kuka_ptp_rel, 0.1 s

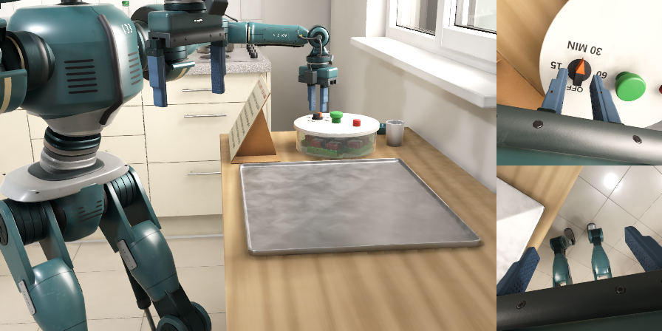R joints 119 25 -98 84 -64 98 -121, 471 -94 327, 0 0 -100, 0 -100 0, 110. L joints 91 117 -95 79 -90 86 -131, 151 716 116, 0 0 -100, 100 -4 0, 30. Torso joints 372. Base. Camera 1109 -688 492, -63 71 -31, 75 66 -2

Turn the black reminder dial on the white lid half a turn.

L: PTP_REL {A1 0.40, A2 0.92, A3 3.07, A4 2.04, A5 -0.71, A6 3.39, A7 2.92}
L: GRIP(59.5)
